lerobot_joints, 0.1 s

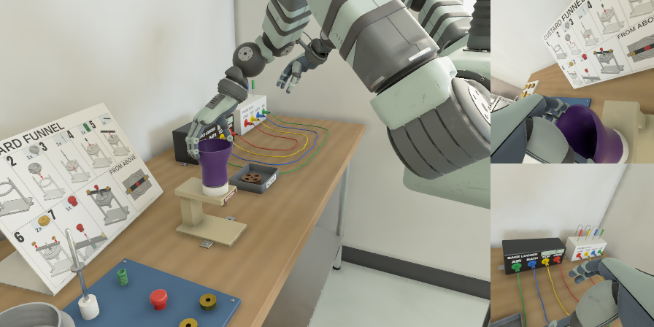R joints 140 42 57 119 69 14 36, 537 -208 1078, 35 37 -86, 72 -70 -1, 73, tips 13 -3 104, 20 82 105, 5 82 105, -8 34 55. L joints 140 -5 36 96 70 -29 52, 505 162 1016, -2 1 -100, -40 -92 0, 79, tips 11 8 104, 18 -85 105, 3 -83 106, -10 -82 103. Torso joints 714. Base. Camera 23 684 1289, 55 -73 -40, -81 -59 -3
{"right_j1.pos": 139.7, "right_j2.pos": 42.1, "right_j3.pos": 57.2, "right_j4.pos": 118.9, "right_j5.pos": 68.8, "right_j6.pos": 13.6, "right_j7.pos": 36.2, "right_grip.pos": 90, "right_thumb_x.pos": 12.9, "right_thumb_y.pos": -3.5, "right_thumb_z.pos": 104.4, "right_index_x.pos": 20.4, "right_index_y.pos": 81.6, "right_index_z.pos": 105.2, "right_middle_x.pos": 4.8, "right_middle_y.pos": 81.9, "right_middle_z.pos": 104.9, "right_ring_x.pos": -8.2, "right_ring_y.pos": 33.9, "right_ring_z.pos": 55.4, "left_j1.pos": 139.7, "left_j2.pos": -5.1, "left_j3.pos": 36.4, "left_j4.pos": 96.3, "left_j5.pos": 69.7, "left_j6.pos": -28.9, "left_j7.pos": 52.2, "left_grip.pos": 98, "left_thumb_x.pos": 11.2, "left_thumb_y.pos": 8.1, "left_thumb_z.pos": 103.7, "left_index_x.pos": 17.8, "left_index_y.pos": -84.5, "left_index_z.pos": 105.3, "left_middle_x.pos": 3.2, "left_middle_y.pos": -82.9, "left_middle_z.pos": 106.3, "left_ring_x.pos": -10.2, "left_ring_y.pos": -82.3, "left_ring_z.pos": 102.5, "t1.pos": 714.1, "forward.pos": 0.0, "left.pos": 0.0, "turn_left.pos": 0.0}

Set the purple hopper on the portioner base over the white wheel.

{"right_j1.pos": 139.7, "right_j2.pos": 42.0, "right_j3.pos": 57.2, "right_j4.pos": 118.9, "right_j5.pos": 68.8, "right_j6.pos": 13.5, "right_j7.pos": 36.2, "right_grip.pos": 90, "right_thumb_x.pos": 13.0, "right_thumb_y.pos": -3.7, "right_thumb_z.pos": 104.4, "right_index_x.pos": 20.3, "right_index_y.pos": 80.9, "right_index_z.pos": 105.0, "right_middle_x.pos": 4.9, "right_middle_y.pos": 82.0, "right_middle_z.pos": 104.9, "right_ring_x.pos": -8.2, "right_ring_y.pos": 33.9, "right_ring_z.pos": 55.5, "left_j1.pos": 142.0, "left_j2.pos": -2.1, "left_j3.pos": 37.1, "left_j4.pos": 102.8, "left_j5.pos": 65.0, "left_j6.pos": -21.8, "left_j7.pos": 47.7, "left_grip.pos": 80, "left_thumb_x.pos": 10.5, "left_thumb_y.pos": -13.8, "left_thumb_z.pos": 106.8, "left_index_x.pos": 17.2, "left_index_y.pos": -74.4, "left_index_z.pos": 107.3, "left_middle_x.pos": 3.2, "left_middle_y.pos": -73.9, "left_middle_z.pos": 106.3, "left_ring_x.pos": -9.5, "left_ring_y.pos": -78.0, "left_ring_z.pos": 102.9, "t1.pos": 713.9, "forward.pos": 0.0, "left.pos": 0.0, "turn_left.pos": 0.0}
